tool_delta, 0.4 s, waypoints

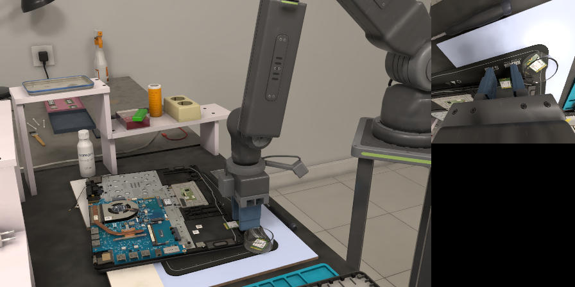R 55 445 756, 2 100 0, 29 0 -96, 29. Camera 477, 0 36 93, 100 0 0

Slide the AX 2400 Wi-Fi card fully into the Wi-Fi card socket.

R501500504500500500500
